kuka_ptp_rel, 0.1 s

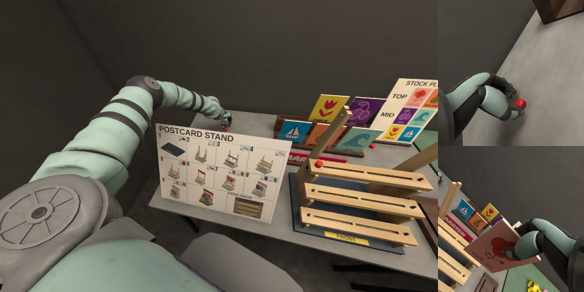R joints 90 108 -54 117 122 -74 45, 451 -329 421, 16 5 -99, 95 25 17, 3, tips 13 31 105, 21 46 106, 6 47 106. L joints 89 51 -119 64 95 -19 43, 654 306 29, -1 0 -100, -99 11 1, 30, tips 13 -19 105, 20 -61 105, 5 -60 106. Torso joints 253. Base. Head 28 44. Camera 125 38 574, 55 34 -77, 47 -88 -6

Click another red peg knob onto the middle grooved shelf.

R: GRIP(0.0)
L: PTP_REL {A1 -0.74, A2 -0.51, A3 0.37, A4 -0.77, A5 0.35, A6 0.02, A7 -0.63}
L: GRIP(29.6)
